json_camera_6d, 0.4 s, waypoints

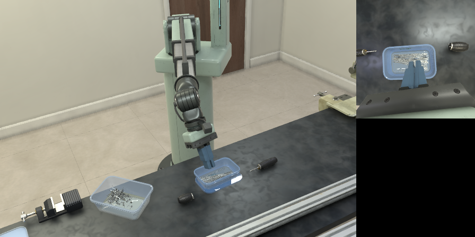R 100 147 1158, 32 94 15, -82 35 -45, 4. Camera 792, -7 -85 -52
{"arm": {"position": [0.100, 0.147, 1.158], "rotation": [0.477, -0.024, -0.878, -0.820, 0.348, -0.455], "gripper": 0.004}}

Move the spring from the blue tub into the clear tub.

{"arm": {"position": [0.050, 0.114, 1.124], "rotation": [0.336, -0.228, -0.914, -0.866, 0.308, -0.395], "gripper": 0.006}}
